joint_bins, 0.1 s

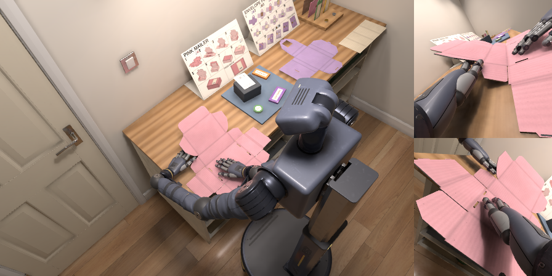R joints 7 10 -68 104 -31 -76 66, 356 55 785, 15 2 -99, 98 11 15, 34, tips 56 104 74, 27 147 91, 4 159 94, -18 149 92, -40 122 86. L joints 32 15 -4 43 81 -82 -90, 561 170 794, -3 -48 -87, -32 83 -45, 31, tips 56 -104 74, 27 -146 91, 4 -154 102, -18 -145 97, -39 -120 89. Torso joints 767. Base. Camera -182 535 2184, 48 -33 -82, -68 -73 -11

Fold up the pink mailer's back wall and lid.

128 128 128 128 128 128 128 51 128 128 128 128 127 129 128 127 129 129 127 129 128 128 127 125 127 132 126 136 120 122 85 128 128 128 128 128 129 128 128 128 128 128 128 128 128 128 128 128 128 128
